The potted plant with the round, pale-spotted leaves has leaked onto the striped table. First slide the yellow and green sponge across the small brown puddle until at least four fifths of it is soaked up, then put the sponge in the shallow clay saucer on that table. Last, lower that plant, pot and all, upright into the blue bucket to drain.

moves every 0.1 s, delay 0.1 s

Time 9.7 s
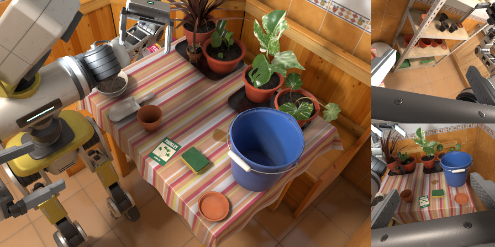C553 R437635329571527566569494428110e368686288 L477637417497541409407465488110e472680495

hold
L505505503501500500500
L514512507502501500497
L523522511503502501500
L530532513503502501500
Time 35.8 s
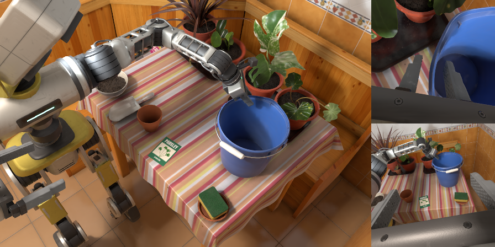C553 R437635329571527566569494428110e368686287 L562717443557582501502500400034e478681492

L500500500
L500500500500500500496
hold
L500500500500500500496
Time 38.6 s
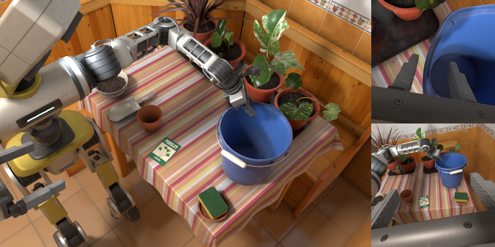C553 R437635329571527566569494428110e368686287 L563717433558582501502500400045e485677488

hold
L500498500
L500488500e502501498
L501476500e503502497
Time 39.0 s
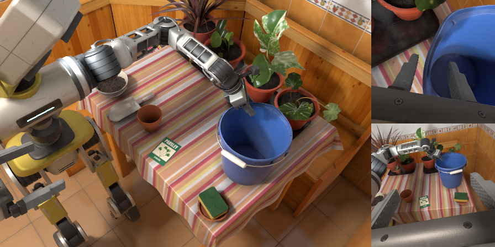C553 R437635329571527566569494428110e368686287 L562717433558582501502500400045e485677488

L502467501502502501500e506498496
L505465502504504502500e510493494
L509478504507507503500
L514493505510510504500
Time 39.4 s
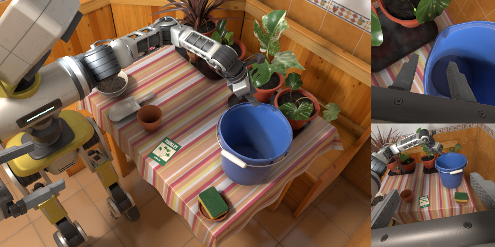C553 R437635329570527566569494428110e368686288 L564703433556583502498503400045e488676487

L516501507512512505500
L516502507512512505497
L515502507511512505500
L515502506511512504500
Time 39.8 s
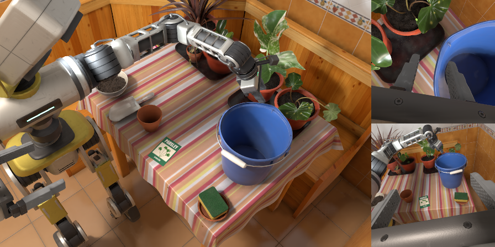C553 R437635329571527566569494428110e368686288 L571703436551586507480519404042e493671484

L515502506511512504500
L515502507512511504500
L516502507512511504500
L516502507512512505500
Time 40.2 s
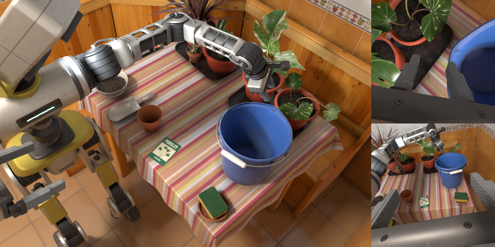C553 R437635329571527566569494428110e368686288 L577704439547587513463533413042e497667480

L515502507511512505500
L515501507511512505500
L515501507511512504500
L516501506512512504500
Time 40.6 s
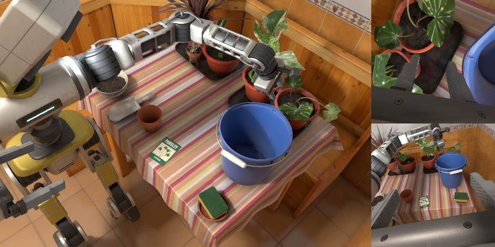C553 R437635329571527566569494428110e368686288 L584705442543588520445543428042e502662475

L516502507512512504500
L515503507511511505500
L512508507511510505500
L509514506511509505500
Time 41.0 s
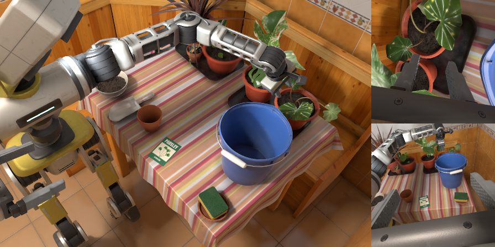C553 R437635329571527566569494428110e368686288 L590706445541587527431549446042e506659469

L506519507511508505500
L503521506511507505500
L502520505509506504500
L501515504507505503500
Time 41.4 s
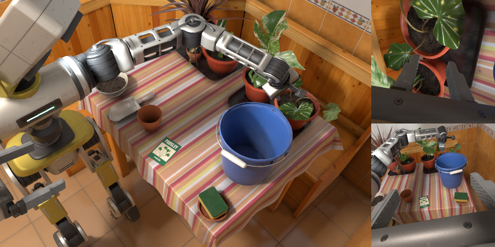C553 R437635329571527566569494428110e368686288 L592714448538585537422551463042e509658463

L501508502
L500503501
L500500500
hold
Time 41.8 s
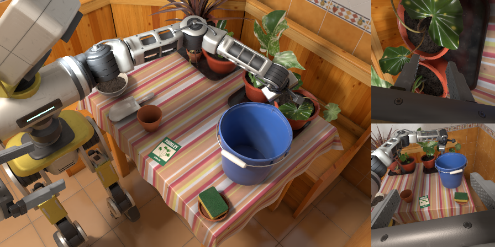C553 R437635329571527566569494428110e368686288 L593717448538584539420551468042e510658461

hold
hold
L502511505502498502500
L503522510504497505500
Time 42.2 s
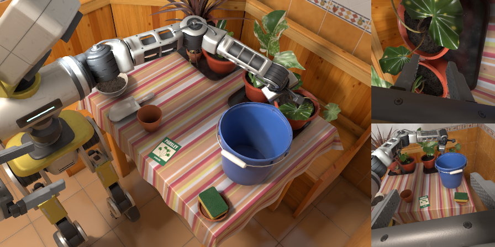C553 R437635329571527566569494428110e368686288 L593717448538584539420551468042e510659461

L504530513505496507500
L504532514505496506500
L503533512503496503500
L501531510500497500500
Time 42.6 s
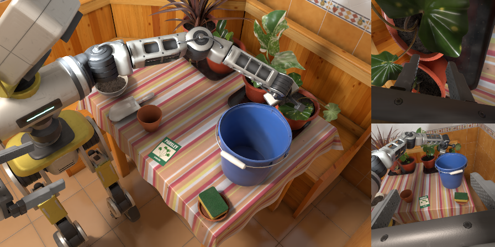C553 R437635329571527566569494428110e368686288 L595730454528584547418547466042e514661451

L502524506498500496500
L503516501496503494500
L503511499494505493500
L504509498494505493500
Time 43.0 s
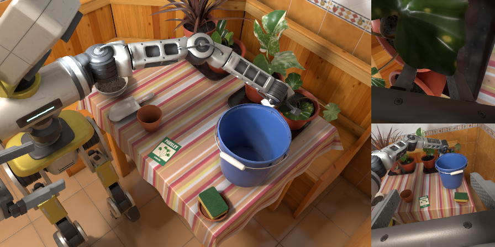C553 R437635329571527566569494428110e368686288 L595739456533584543420549465042e514665450

L504508498493505493500
L504508497494505493500
L504508498494505493500
L503508497494505494500
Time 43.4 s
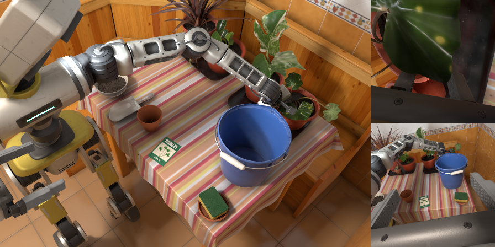C553 R437635329571527566569494428110e368686288 L597743455544583533423554466042e512665457

L503507498494505495500
L503506499495504495500
hold
hold
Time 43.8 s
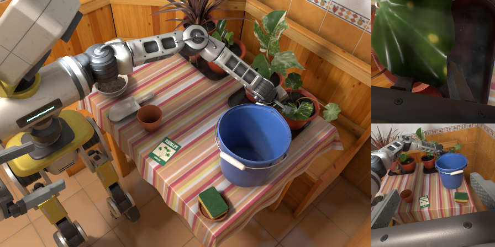C553 R437635329570527566569494428110e368686288 L598746454552582523425557467042e510666461

hold
L500500500500500500460
L500500500500500500460
L500500500500500500463
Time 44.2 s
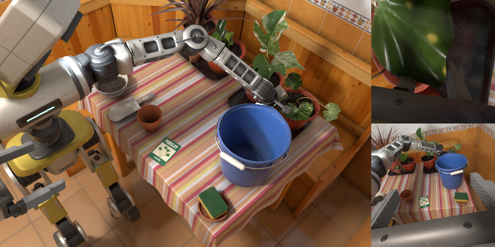C553 R437635329570527566569494428110e368686288 L598746454553582523425557467022e510666462

hold
hold
hold
hold
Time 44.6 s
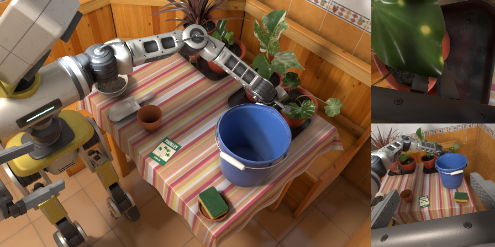C553 R437635329571527566569494428110e368686288 L599745454553581523426558467013e510666462

hold
hold
hold
L498498495499502504500
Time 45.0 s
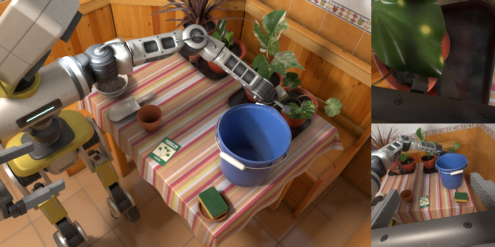C553 R437635329571527566569494428110e368686288 L599745454553581523426558467013e510666462

L497493489497504507500
L497488482496505509500
L497486481496506509500
L498487486497507508500
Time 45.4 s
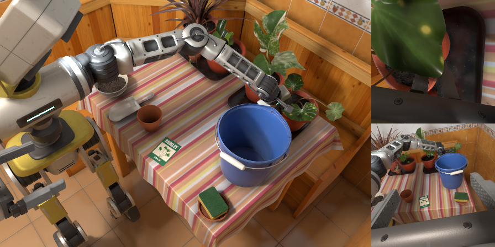C553 R437635329571527566569494428110e368686288 L598742449546587517419549469013e510665461

L497487489498508507500
L496488491498508507500
L496490491498508507500
L495491493498508508500
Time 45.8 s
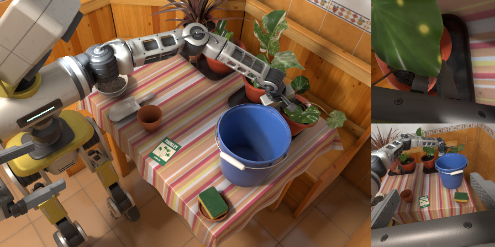C553 R437635329570527566569494428110e368686288 L596738445537593509410538477013e510664460

L494492493498509508500
L494492494498508508500
L494493495499508508500
L494493495500507508500
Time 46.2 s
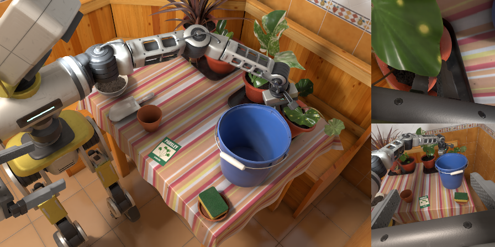C553 R437635329570527566569494428110e368686288 L594735442525597503404525488013e512664457

L494492496500507509500
L495488496499507508500
L496481497499507506500
L498469498501507502500
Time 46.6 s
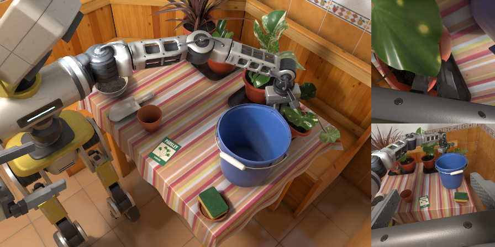C553 R437635329570527566569494428110e368686288 L591732440511599499401511499013e514664451

L500459499501507499500
L501452499500507498500
L500452500500506498500
L499451500500506498500
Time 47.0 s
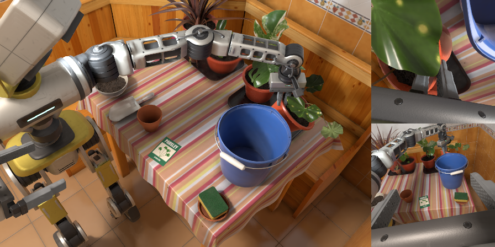C553 R437635329570527566569494428110e368686287 L590716440509600499401509509013e514659451

L499451500499506498500
L498451500499506498500
L496451501500505499500e500479495
L494451502500505499500e498479496
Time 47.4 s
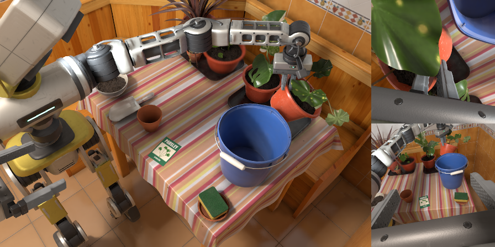C553 R437635329570527566569494428110e368686288 L589697440509600498402509517013e513653451

L492451502500504498500e497481500
L489453499500504498500e493483506
L484456495500504498500e493486513
L476467485499504498500e490497525
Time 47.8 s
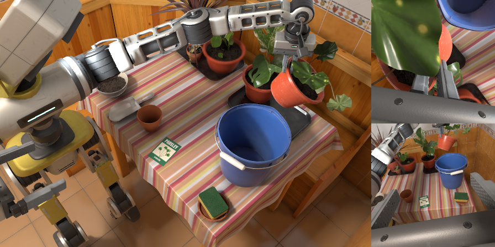C553 R437635329570527566569494428110e368686287 L585678441508600498403509523013e512645450

L468480478499503498500e491507531
L463488472499503499500e491512528
L461491468499503499500e493511521
L460492466e494510515
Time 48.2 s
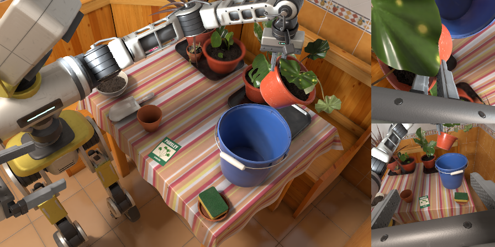C553 R437635329570527566569494428110e368686287 L572671431509600498404509528013e508646461

L460493467500502498500e496506510
L460493468500503498500
L461493468499503499500
L468493474
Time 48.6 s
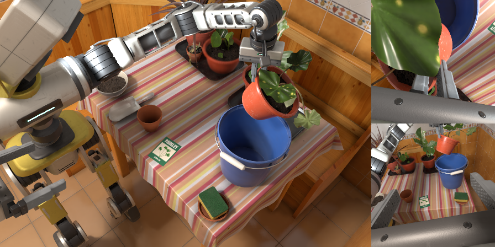C553 R437635329570527566569494428110e368686287 L555669418509600498405510531013e506649465

L477494480499501499500
L487496489
L494496495
hold
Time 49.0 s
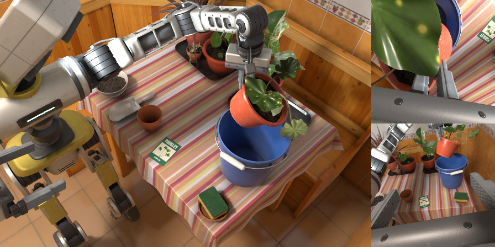C553 R437635329570527566569494428110e368686287 L546669411509600497406509532013e506649465

L500496500500501498500
hold
hold
hold
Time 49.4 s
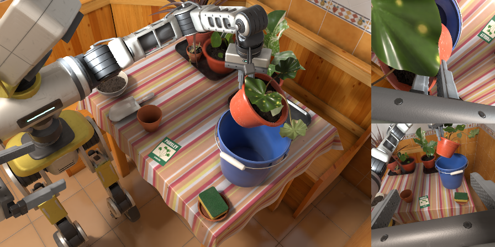C553 R437635329570527566569494428110e368686287 L547668411509600497406509533013e506649465

hold
L499496499
hold
hold
